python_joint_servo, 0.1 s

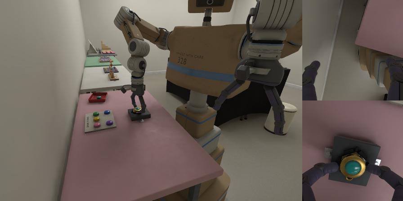R joints 116 4 -128 107 -49 13 -72, 354 -116 34, 0 0 -100, -15 -99 0, 50, tips 0 -34 132, 0 33 132. L joints 149 46 -133 118 -76 33 -118, 338 351 205, 0 0 -100, 0 -100 0, 126, tips 0 75 146, 0 -74 147. Torso joints 424. Base. Camera 740 463 397, -58 -71 -41, -78 63 1
right.servo_j([2.029, 0.067, -2.233, 1.865, -0.860, 0.226, -1.255])
right.gripper.move(0.050)
right.move_thumb(0.000, -0.034, 0.132)
right.move_index(0.000, 0.033, 0.132)
left.servo_j([2.603, 0.805, -2.316, 2.055, -1.320, 0.575, -2.068])
left.gripper.move(0.126)
left.move_thumb(0.000, 0.075, 0.146)
left.move_index(0.000, -0.074, 0.147)
torso.move(0.424)
base.move(0.000, 0.000, 0.000)

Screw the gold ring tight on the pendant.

right.servo_j([2.025, 0.064, -2.238, 1.863, -0.857, 0.223, -1.483])
right.gripper.move(0.040)
right.move_thumb(0.000, -0.029, 0.130)
right.move_index(0.000, 0.028, 0.130)
left.servo_j([2.602, 0.805, -2.316, 2.055, -1.319, 0.574, -2.067])
